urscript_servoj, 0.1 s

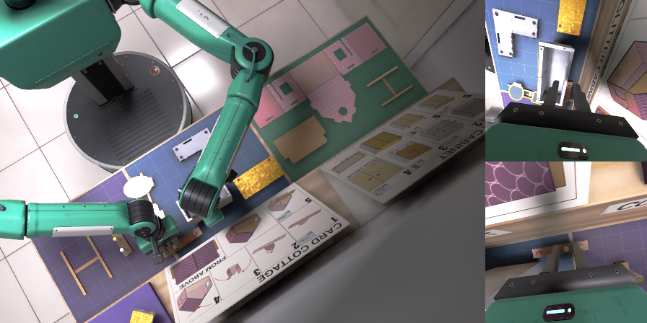R joints 108 13 -126 86 -95 52 -104, 714 -43 71, 42 1 -91, 1 -100 0, 28. L joints 90 23 -80 77 -93 100 -35, 683 109 178, 0 0 -100, 100 2 0, 30. Torso joints 564. Base. Camera 821 137 1288, -17 10 -98, 53 85 0
servoj([1.8836, 0.2292, -2.1949, 1.4991, -1.6628, 0.9093, -1.8110]) # right
rq_move(191) # right
servoj([1.5686, 0.4057, -1.3890, 1.3479, -1.6193, 1.7456, -0.6180]) # left
rq_move(186) # left
set_torso([0.564])
set_base([0.000, 0.000, 0.0000])

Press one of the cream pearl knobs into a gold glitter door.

servoj([1.8733, 0.2262, -2.1981, 1.4904, -1.6722, 0.9024, -1.8119]) # right
set_base([0.000, 0.000, 0.0001])
